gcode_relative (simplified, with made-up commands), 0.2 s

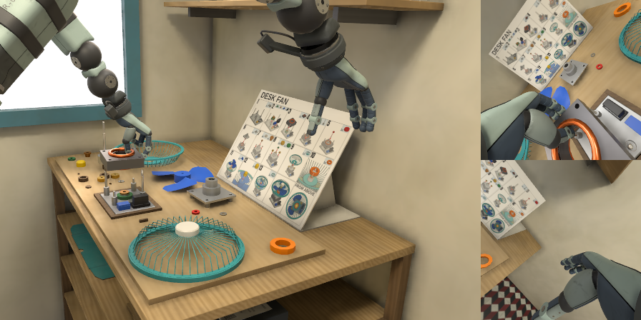R 620 -261 312, 0 0 -100, 100 0 0, 81, tips 13 -10 103, 18 89 104, 3 90 105, -11 90 102. L 476 297 123, -15 -2 -99, -99 2 15, 16, tips 11 -24 104, 19 -52 106, 3 -53 105, -9 -36 47. Base. Camera 122 -782 469, 50 81 -30, 86 -52 4

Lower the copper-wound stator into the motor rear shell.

T1 G91 G1 X0.4 Y0.2 Z-0.2
T2 G91 G1 X1.5 Y-1.3 Z-1.2 A0.0 B0.0 C0.0 S0.7
